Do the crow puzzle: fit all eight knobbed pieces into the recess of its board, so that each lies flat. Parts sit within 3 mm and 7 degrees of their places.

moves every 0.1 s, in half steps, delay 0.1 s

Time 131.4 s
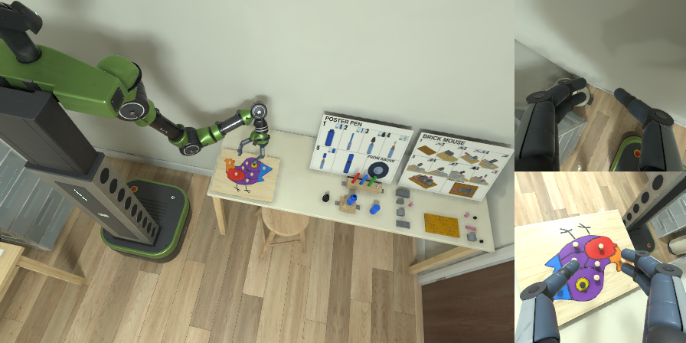C563 R498822440453576456414472544059t500461645i512537647m488537647e430797443 L255826540467577555594527518039t500529645i512473646m488473646e295803433

hold
hold
hold
hold
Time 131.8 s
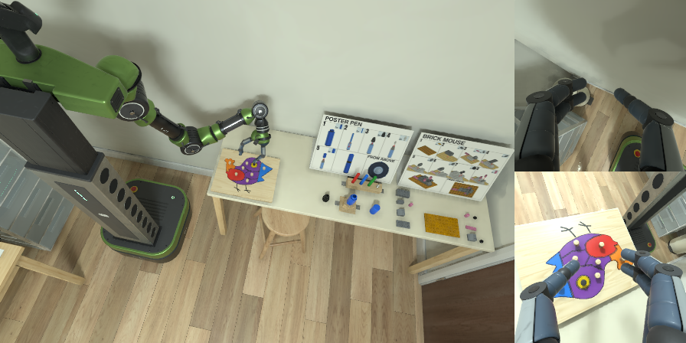C563 R498822441453577456414473544059t500461645i512537647m488537647e431796443 L255826540467577555594527518039t500529645i512473646m488473646e295803433

hold
hold
hold
hold
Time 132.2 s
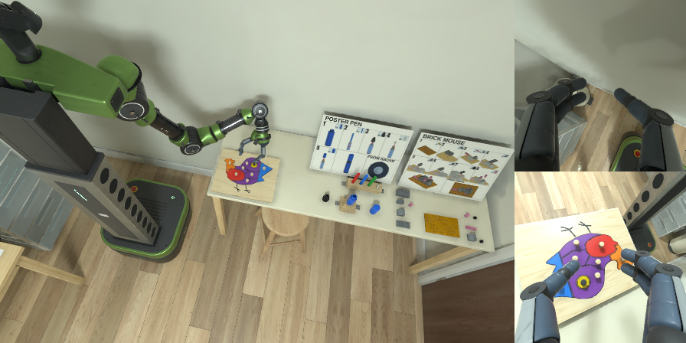C563 R498822441453577456414473544059t500461645i512537647m488537647e431796443 L255826540467577555594527518039t500529645i512473646m488473646e295803433

done
